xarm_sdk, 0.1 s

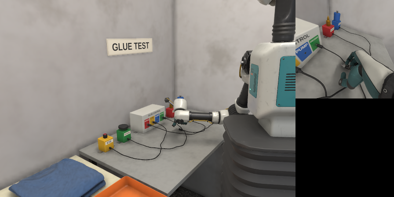R 372 -530 43, 35 -20 -92, -50 -87 0, 16, tips 17 25 106, 17 68 108, 6 43 74, -10 41 65, -21 39 59. Base. Camera 312 785 569, 18 -95 -25, -98 -17 -4
arm.set_servo_cartesian([372.2, -530.0, 43.3, 179.9, -23.6, -29.9])
arm.set_gripper_position(142)
arm.move_thumb(16.8, 24.9, 106.1)
arm.move_index(17.1, 68.5, 107.5)
arm.move_middle(6.1, 43.4, 73.9)
arm.move_ring(-10.2, 40.7, 65.4)
arm.move_little(-21.3, 38.6, 59.3)
base.move(0.0, 0.0, 0.0)

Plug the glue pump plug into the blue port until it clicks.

arm.set_servo_cartesian([373.6, -528.0, 34.8, 179.9, -23.6, -29.9])
arm.set_gripper_position(144)
arm.move_thumb(16.7, 24.6, 106.2)
arm.move_index(16.9, 68.3, 107.5)
arm.move_middle(6.1, 43.5, 74.1)
arm.move_ring(-10.3, 40.8, 65.3)
arm.move_little(-21.1, 38.6, 59.1)
